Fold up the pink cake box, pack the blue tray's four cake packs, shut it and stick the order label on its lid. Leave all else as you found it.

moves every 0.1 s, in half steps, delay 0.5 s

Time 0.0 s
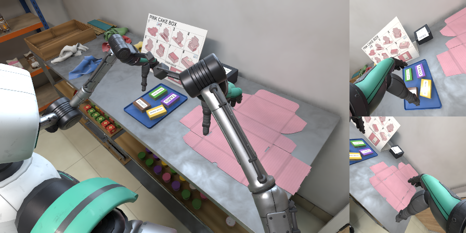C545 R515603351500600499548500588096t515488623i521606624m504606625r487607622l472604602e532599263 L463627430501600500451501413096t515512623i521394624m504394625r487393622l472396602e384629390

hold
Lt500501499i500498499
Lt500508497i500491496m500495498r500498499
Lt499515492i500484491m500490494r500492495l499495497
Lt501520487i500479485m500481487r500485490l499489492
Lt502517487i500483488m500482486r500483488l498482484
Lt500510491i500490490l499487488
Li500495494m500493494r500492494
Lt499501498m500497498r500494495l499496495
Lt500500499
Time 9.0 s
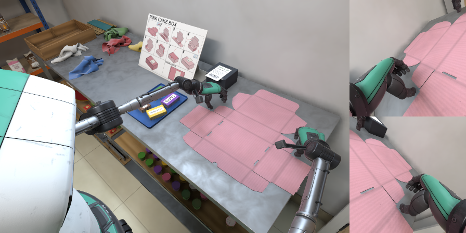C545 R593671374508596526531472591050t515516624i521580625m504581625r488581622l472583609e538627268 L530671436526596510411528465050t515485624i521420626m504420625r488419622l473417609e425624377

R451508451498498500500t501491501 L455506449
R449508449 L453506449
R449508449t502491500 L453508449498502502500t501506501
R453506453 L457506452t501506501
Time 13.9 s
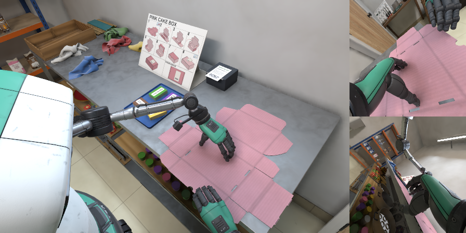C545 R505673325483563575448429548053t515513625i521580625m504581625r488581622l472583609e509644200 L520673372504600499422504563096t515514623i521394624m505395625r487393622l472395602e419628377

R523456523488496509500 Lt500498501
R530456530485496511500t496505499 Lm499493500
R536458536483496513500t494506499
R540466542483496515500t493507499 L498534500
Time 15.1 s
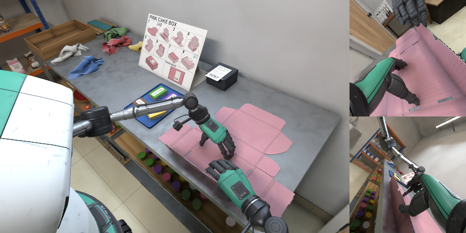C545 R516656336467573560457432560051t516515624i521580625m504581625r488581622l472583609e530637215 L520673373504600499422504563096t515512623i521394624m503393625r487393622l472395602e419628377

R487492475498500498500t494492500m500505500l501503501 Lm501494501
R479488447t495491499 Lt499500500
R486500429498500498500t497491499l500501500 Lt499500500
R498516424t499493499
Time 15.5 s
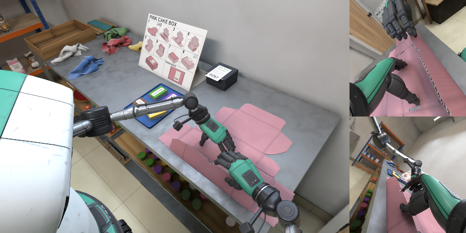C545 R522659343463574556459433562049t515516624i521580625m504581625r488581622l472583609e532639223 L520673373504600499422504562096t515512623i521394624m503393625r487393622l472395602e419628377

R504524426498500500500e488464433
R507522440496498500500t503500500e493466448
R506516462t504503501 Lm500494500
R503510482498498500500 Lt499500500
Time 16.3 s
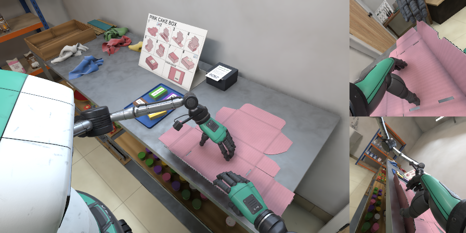C545 R519660321464576554458435564065t513506624i521585625m504586625r488586622l472588610e529629202 L520673373504600499422504562096t516512623i521394624m504394626r487393622l472395602e419628377

Lm500494499
hold
R506504504 Lt497500499
Lt499497501m500499501
Lt500491503i500504501m500502501
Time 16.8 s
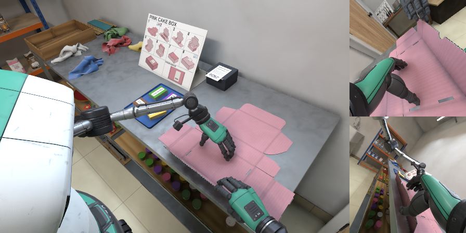C545 R519661320464576554458435564062t515508624i521585625m504586625r488586622l472588610e529629201 L520673373504600499422504562096t516512623i521394624m504394626r487393622l472395602e419628377

Lt500485504i500507502m500504501
Lt500481505i500508503m500505502
R508502504 Lt500488503i500503501m500503502
R526506506500498500500 L496534500t500492502i500500501m501502502
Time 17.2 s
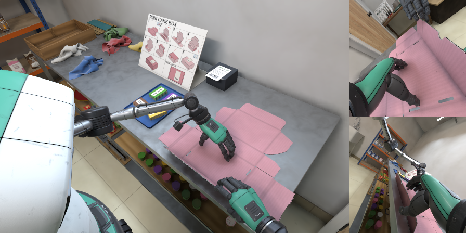C545 R519661320464576554458435564062t515508624i521585625m504586625r488586622l472588610e529629202 L520673373504600499422503562096t515513622i521394624m504394624r487393622l472395602e419628377

R547508511 L496538500t500495502i500499500
R550496525 Lt500497501i500498500m501502502
R542482540
R531478552 Lt500497501m500501502
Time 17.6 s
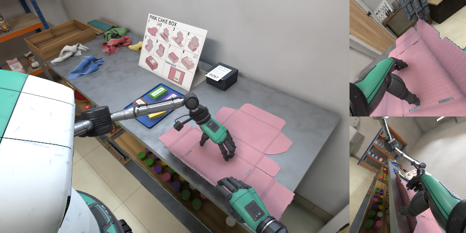C545 R519661320464576554458435564062t515508624i521585625m504586625r488586622l472588610e529629202 L520673373503600500422503562096t515511623i521399626m503394624r487393622l472395602e420628377

R521482559 Lt500498501i500497499
R505484560
R489486557500500500500t499502500 Lm500500502
R473490550e508506532 Lt500498501i500497499
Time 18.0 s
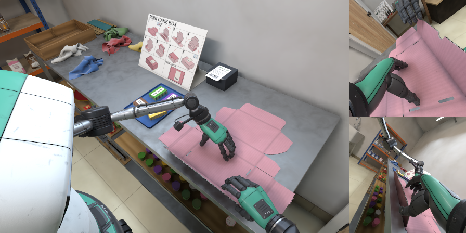C545 R528660325464576554457435563062t515508624i521585625m504586625r488586622l472588610e531632208 L520673373504600500422503562096t515512623i521399626m504394624r487393622l472395602e420628377

R462496540t499503500
R454502529t499504500
R449508519 Lt500498500
R448514507
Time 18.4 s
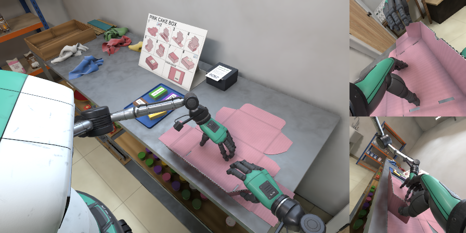C545 R529656336464577553457436563064t516506624i521585625m504586625r488586622l472588610e533635218 L520673372504600499422503562096t515513623i521398625m504394624r487393622l472395602e420628377

R456518499
R468518496 Lt500499501
R484510497500498502500
R512474505502496504500t502501500
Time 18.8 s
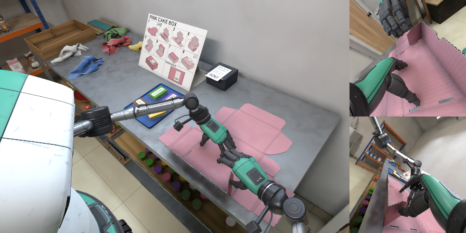C545 R520656342464577553457436563063t514508624i521585625m504586625r488586622l472588610e534637221 L520673372504600499422504562096t515513623i521396625m504394624r487393622l472395602e419628377

R543442514504494506500
R569438516504496504500t502500501e524484527
R587456515502500502500t501499500e524482527
R599484514500506500500t500498500
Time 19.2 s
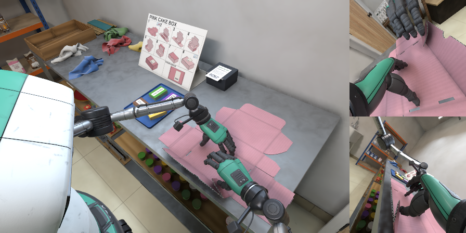C545 R512658341464576553457436563061t514509624i521585625m504586625r488586622l472588610e532638219 L520673372504600499422504562096t515513623i521396625m503395624r487393622l472395602e419628377

R603504514500512502500
R605516514500514502500
R603520514500514500500
R601524518500512498500
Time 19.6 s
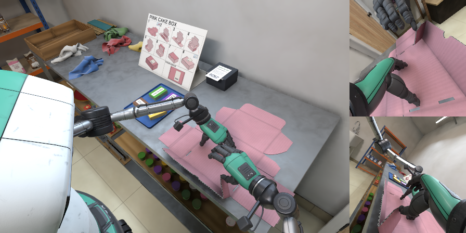C545 R521648342461574554456433560061t515510625i521585625m504586625r488586622l472588610e536635224 L520673372504600499422504562096t515513623i521396625m503395624r487393622l472395602e420628377

R595534521498510500500
R590548525498510500500e507496556
R582560527500508500500e506494564
R566568526500506500500
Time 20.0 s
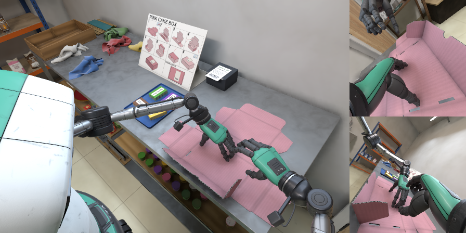C545 R542648345464574557462432563062t515508624i521585625m504586625r488586622l472588610e537635230 L520673372504600499422504562096t515513623i521396625m503395624r487393622l472395602e419628377

R545568521
R523558513498504498500
R510540507
R504522502
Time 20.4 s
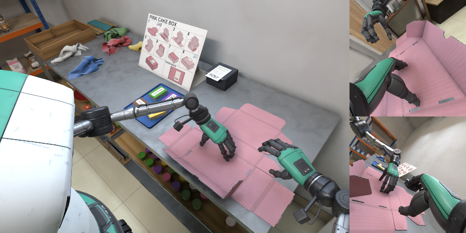C545 R560656349468574559466433566062t515508624i521585625m504586625r488586622l472588610e538635241 L520673372504600499422504562096t515513623i521396625m504395624r487393622l472395602e419628377

hold
hold
R502510504t500496500
Rt499495500
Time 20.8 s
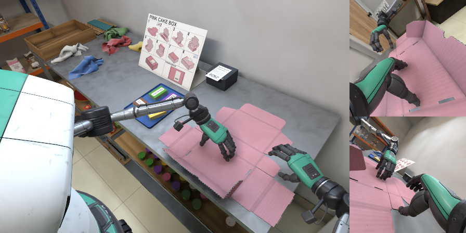C545 R568668352470574561467432566061t516510624i521585625m504586625r488586622l472588610e537635250 L520673372504600499422504562096t515513623i521396625m504395624r487393622l472395602e419628377

R497506510t499494500
R491502517t499493500
R487504521
R487504519t500495500
R491498513
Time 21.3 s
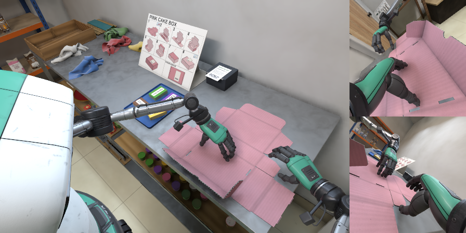C545 R568668352471574560467433566059t515511624i521585625m504586625r488586622l472588610e537635250 L520673372504600499422504562096t515513623i521396625m503394624r487393622l472395602e420628377

R495492510
R497480510t502501500
R495468510t503504501
R489462515t503507501
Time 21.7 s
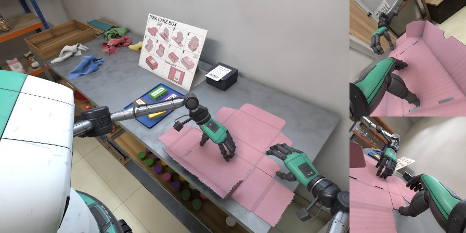C545 R566667354471574560467433567066t513505624i521585625m504586625r488586622l472588610e537636251 L520673372504600500422503562096t515513623i521396625m503395624r487393622l472395602e420628377

R483460521t504508501
R476462527t505511501
R474466530t506513501e506494500
R497476510t506515501
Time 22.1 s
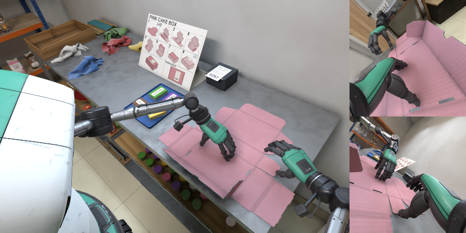C545 R565662356471575560467433567070t512500624i521585625m504586625r488586622l472588610e537635249 L520673372504600499422504562096t515513623i521396625m504395624r487393622l472395602e419628377

R525488487t507515500
R550524465502500504500t503506500
R554558461t498497500
R531578484t497495500
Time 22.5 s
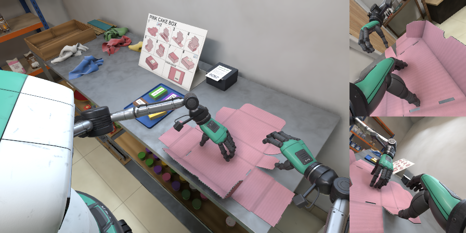C545 R561653359471575560466434567067t513503624i521585625m504586625r488586622l472588610e539634248 L520673372504600499422504562096t515513623i521396625m503395624r487393622l472395602e419628377

R503568516t497495500
R481540545
R473510558
R473482550
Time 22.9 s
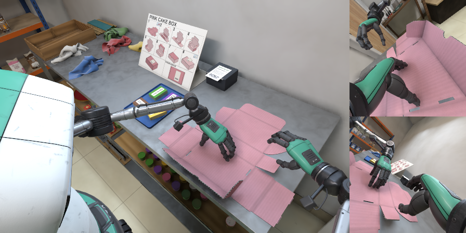C545 R568657353470574560467433566058t518513624i521585625m504586625r488586622l472588610e539633248 L520673372504600499422503562096t515513623i521396625m503394624r487393622l472395602e419628377

R478468533e506494498
R476464529
R472468534
R464480540t500502500
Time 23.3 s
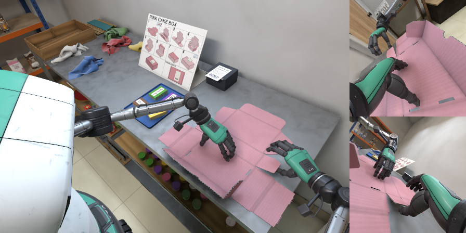C545 R565665361470574560467433566063t515508624i521585625m504586625r488586622l472588610e537634256 L520673372504600499422504562096t515513623i521396625m504394624r487393622l472395602e419628377

R462494542t501503500
R464510540
R466520538t501503500
R472528532t501503500
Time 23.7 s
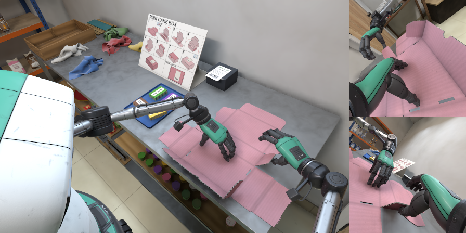C545 R560659366470574560467433566064t515506624i521585625m504586625r488586622l472588610e537634256 L520673372504600499422504562096t515513623i521396625m504395624r487393622l472395602e419628377

R478534527t501503500
R487534519
R494522508
R515484481
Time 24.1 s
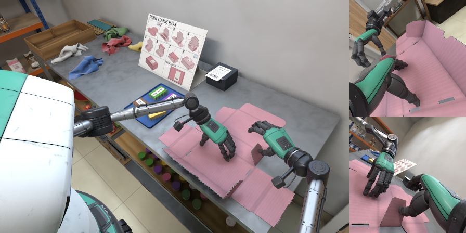C545 R551659374470574560467433566063t515507624i521585625m504586625r488586622l472588610e535635259 L520673372504600499422504562096t515513623i521396625m504395624r487393622l472395602e419628377

R533450454500496500500
R550450427500492500500t500499500e535480446
R551476413500488502500t500498500e529482444
R544500401498488502500 Le504500500
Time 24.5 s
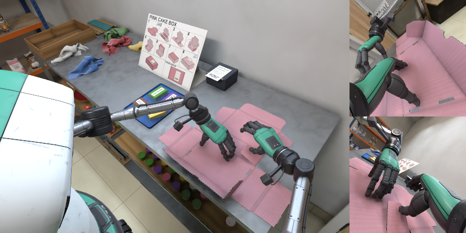C545 R548664377470574560467433566060t515510624i521585625m504586625r488586622l472588610e532637262 L520673372504600499422504562096t515513623i521396625m504394624r487393622l472395602e419628377

R532514394500490502500
R526520390500490500500
R524522388500490500500
R524522390498490502500
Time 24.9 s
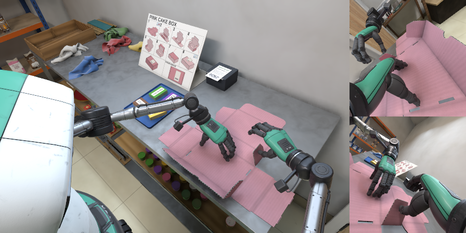C545 R557655361467574559463433564061t515509624i521585625m504586625r488586622l472588610e538634252 L520673372504600499422504562096t515513623i521396625m503395624r487393622l472395602e419628377

R522524393498490502500
R519532409498490502500
R516540429e498494468
R510546461500496500500
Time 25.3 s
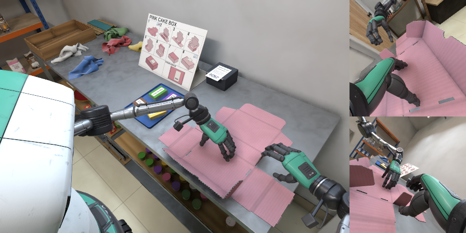C545 R561659338464574557459433562062t515509624i521585625m504586625r488586622l472588610e539635237 L520673372504600499422504562096t515513623i521396625m503395624r487393622l472395602e419627378

R505540488
R502526502
hold
hold
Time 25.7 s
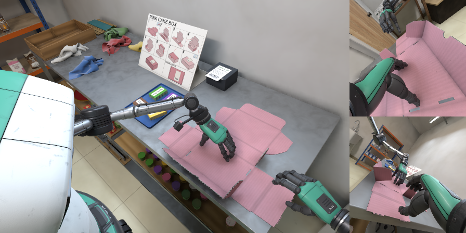C545 R564665320460574554457433560062t515508624i521585625m504586625r488586622l472588610e538634227 L520673372504600499422504562096t515513623i521396625m503395624r487393622l472395602e419627378

hold
R496504508
R489502513
R485502517
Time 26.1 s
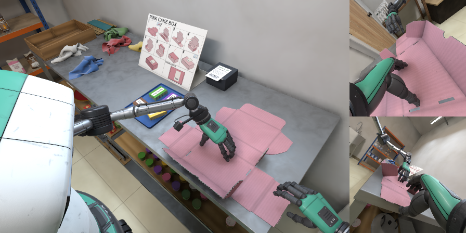C545 R564669319460574555456433559062t515508624i521585625m504586625r488586622l472588610e537635227 L520673372504600499422504562096t515513623i521396625m503395624r487393622l472395602e419627378

R489500517
R493494512
R495486510
R495476510t501505500
R495468512500500502500
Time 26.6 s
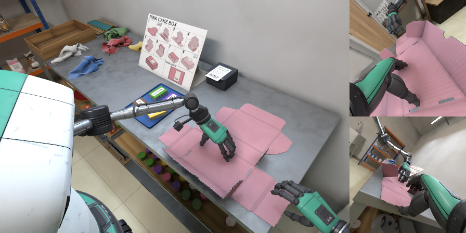C545 R561668321461574554456433560064t515506624i521585625m504586625r488586622l472588610e536635227 L520673372504600499422504562096t515513623i521396625m503395624r487393622l472395602e419627378

R491462517t501507501
R483460521t501509501
R478464527t501511501
R472468534t502515501e504494500
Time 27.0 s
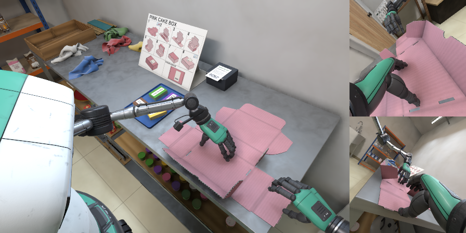C545 R560665322461574554456433560067t514503624i521585625m504586625r488586622l472588610e537635225 L520673372504600499422504562096t515513623i521396625m503395624r487393622l472395602e419627378

R468476538t503517501
R462486542t503519500
R457498547t503520500
R461504546
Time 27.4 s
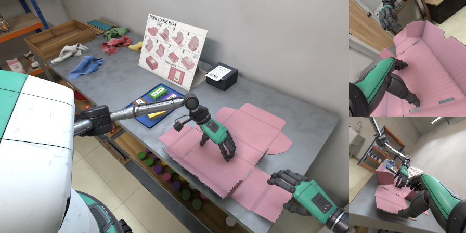C545 R558657324461575554455434560071t513499624i521585625m504586625r488586622l472588610e537633224 L520673372504600499422504562096t515514623i521396625m503395624r487393622l472395602e419627378

R480482527t500499500
R502464504t499491500
R533472476t499490500
R553498455
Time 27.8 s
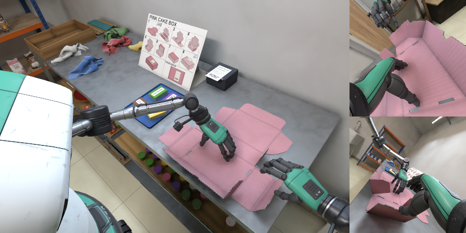C545 R551652331461575553455434560054t516516624i521585625m504586625r488586622l472588610e538632225 L520673372504600499422504562096t515513623i521396625m503395624r487393622l472395602e419627378

R565528446t499496500e505490486
R563550446e504494494
R554568457e498504504
R538576468
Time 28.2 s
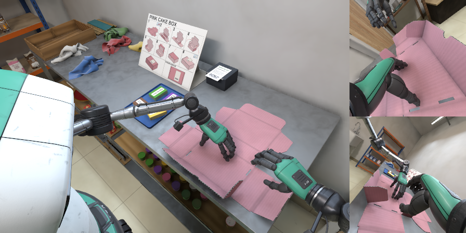C545 R550647332461574554456433560059t516512624i521585625m504586625r488586622l472588610e538632225 L520673372504600499422504562096t515513623i521396625m503394624r487393622l472395602e419627378

R513574483
R488562497
R457538520
R438512540
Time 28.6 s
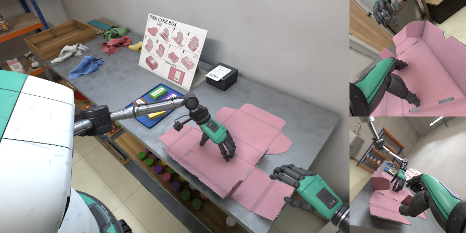C545 R562657320460574555456432559062t515508624i521585625m504586625r488586622l472588610e538631223 L520673372504600499422504562096t515513623i521396625m503394624r487393622l472395602e419627378

R440488541e493504484
R454472533
R464452532
R464438536
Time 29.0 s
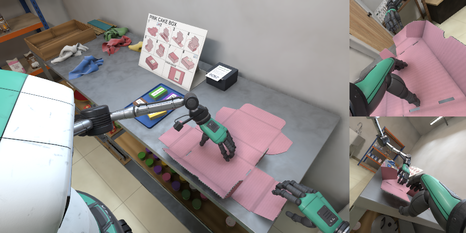C545 R557667321460574554456432559062t515508624i521585625m504586625r488586622l472588610e536635223 L520673372504600499422504562096t515513623i521396625m503395624r487393622l472395602e419627378

R460434544
R451442553t501504501
R443458559t502505501
R443476559e506504528
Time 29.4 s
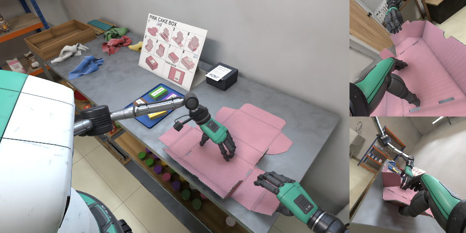C545 R547659328460574554456433560065t514505624i521585625m504586625r488586622l472588610e535635221 L520673372504600499422504562096t515513623i521396625m503395624r487393622l472395602e419627378

R451492553500500502500t502505500
R462504542
R478510527t501500500
R489508517t501498500
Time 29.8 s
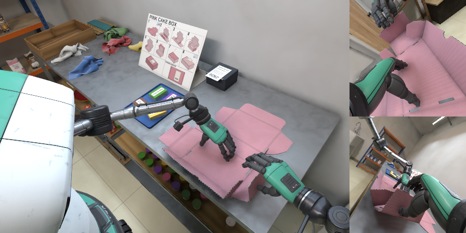C545 R538649336461574554456433560064t514506624i521585625m504586625r488586622l472588610e536634223 L520673372504600499422504562096t515513623i521396625m503395624r487393622l472395602e419627378

Rt501496500
Rt501495500
hold
Rt502495500
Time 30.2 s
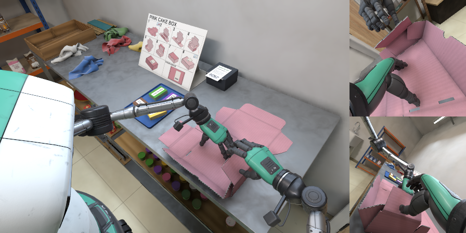C545 R530647344460574554456433560058t515513624i521585625m504586625r488586622l472588610e537635228 L520673372504600499422504562096t515513623i521396625m503395624r487393622l472395602e419627378

R506502504t502495500
R512472499t501495500
R520440497498500500500t501496500
R518416501494498496500
R507418514487496491500t500496500i500503500m500503500r500503500l500503499e535450522
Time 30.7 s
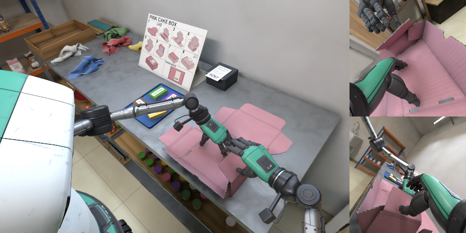C545 R529647345460574554456433560060t515510624i521585625m504586625r488586622l472588610e537636228 L520673372504600499422504562096t515513623i521396625m503395624r487393622l472395602e419627378

R490444529479496485500t500491500i500509500m500509500r500509500l500508497
R476478541473496480500t499488500i500514500m500514500r500514500l500511496 L494532500m501499501
R465516546471494478500t499487499i500513500m500516500r500517500l500513494 L494506496t500499500i500498499r500499499
R462540544471494478500t499491499i500508500m500512500 L490474499500500508500t500497501i500503501m501506501r500503500l500502501
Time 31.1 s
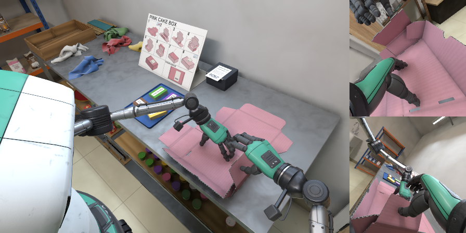C545 R531634344461576552454435561065t516505624i521585625m504586625r488586622l472588610e540632228 L520673372504600499422504562096t515513623i521396625m503395624r487393622l472395602e419627378

R460554538471494478500i500506499 L481450521494498498500t501492501i500508500m502510501r500508500l500506503
R460556532473494476500 L473436550489496487500t500488501i500511500m500511500r500512500l500508504
R462566528473496476500r500501500 L470458562485492479500t500486500i500510499m500512500r500512500l500505503
R468580528473498476500 L475480560485490475500t500488500i500510500m500512500r500512500
